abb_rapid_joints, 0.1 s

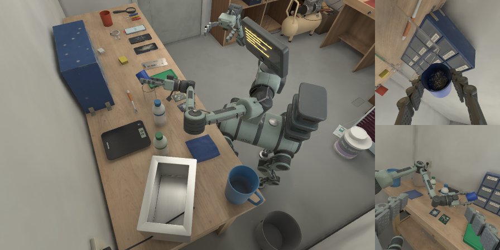R joints 52 49 -6 133 -65 65 1, 379 -60 285, 18 97 -18, 98 -19 -4, 116. L joints 110 48 -123 124 -5 -83 80, 674 215 138, 98 17 7, -18 82 54, 54. Torso joints 234. Camera 160 951 943, 20 -54 -82, -94 -35 0
T_ROB_R: MoveAbsJ [52.0,48.9,-5.5,133.2,-65.3,64.9,0.7], vmax, fine, tool0;
T_ROB_R: g_MoveTo 116.0;
T_ROB_L: MoveAbsJ [110.3,48.5,-123.2,123.7,-5.4,-82.9,79.9], vmax, fine, tool0;
T_ROB_L: g_MoveTo 53.7;
Set_torso [234.4];

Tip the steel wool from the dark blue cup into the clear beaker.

T_ROB_L: MoveAbsJ [106.1,48.9,-122.4,123.1,-13.8,-85.6,87.5], vmax, fine, tool0;
T_ROB_L: g_MoveTo 44.1;
